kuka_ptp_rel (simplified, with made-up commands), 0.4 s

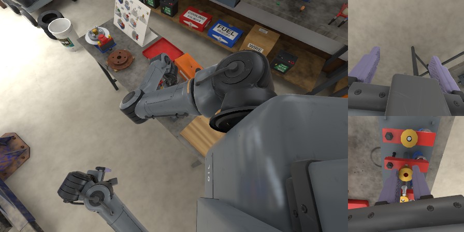R joints 54 -1 109 93 72 -37 -158, 224 -540 188, 0 0 -100, 41 91 0, 25. L joints 18 -7 -37 86 21 -106 17, 463 -7 302, 0 0 -100, 0 -100 0, 94. Torso joints 771. Base. Head -85 68. Camera 165 -57 1019, 3 -37 -93, -100 -9 0

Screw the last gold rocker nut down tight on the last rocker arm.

R: PTP_REL {A1 -1.03, A2 0.04, A3 0.86, A4 -2.08, A5 -2.32, A6 -0.38, A7 2.42}
R: GRIP(0.1)
